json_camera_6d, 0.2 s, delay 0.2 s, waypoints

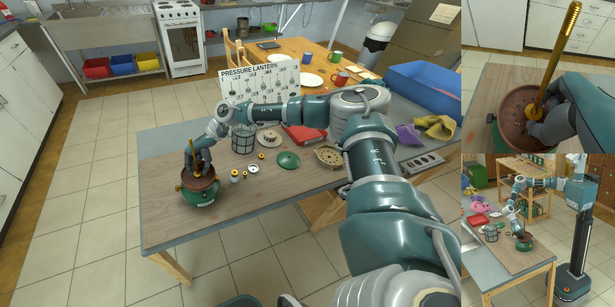R -109 63 622, -1 92 40, -100 0 -1, 11, tips 15 28 124, 15 65 125, 6 44 64, -10 41 58, -22 41 52. Base. Head -20 48. Camera 626, 0 -67 -74
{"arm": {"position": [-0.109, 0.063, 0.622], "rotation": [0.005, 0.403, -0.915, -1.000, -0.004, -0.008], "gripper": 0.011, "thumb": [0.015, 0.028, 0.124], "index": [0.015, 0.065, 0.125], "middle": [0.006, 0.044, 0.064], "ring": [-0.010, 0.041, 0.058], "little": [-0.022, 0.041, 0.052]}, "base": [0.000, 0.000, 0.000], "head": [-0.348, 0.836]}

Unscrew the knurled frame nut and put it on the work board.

{"arm": {"position": [-0.111, 0.065, 0.622], "rotation": [0.654, 0.191, -0.732, -0.693, 0.539, -0.479], "gripper": 0.000, "thumb": [0.017, 0.041, 0.120], "index": [0.018, 0.049, 0.120], "middle": [0.006, 0.045, 0.063], "ring": [-0.011, 0.043, 0.056], "little": [-0.021, 0.042, 0.051]}, "base": [0.000, 0.000, 0.000], "head": [-0.347, 0.836]}
